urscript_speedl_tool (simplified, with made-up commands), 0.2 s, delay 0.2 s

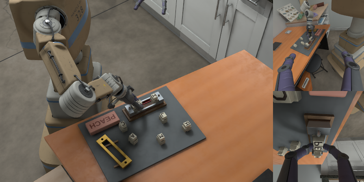R -17 1320 1009, 46 85 26, -48 -1 87, 23, tips 0 -21 146, 0 18 147. L 39 1108 1376, -33 54 -77, -83 23 51, 126, tips 0 75 146, 0 -74 147. Base. Camera 2137, -1 78 63, 100 2 0

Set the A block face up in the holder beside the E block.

right: speedl(in_tool([-0.003, 0.000, -0.007, 0.00, 0.00, 0.00]), a=5)
right: rq_move(185)
right: set_thumb([0.000, 0.009, 0.000])
right: set_index([0.000, 0.000, 0.000])
left: speedl(in_tool([0.000, 0.000, 0.000, 0.00, 0.00, 0.00]), a=5)
left: rq_move(0)
left: set_thumb([0.000, 0.000, 0.000])
left: set_index([0.000, 0.000, 0.000])
set_base([0.000, 0.000, 0.00])
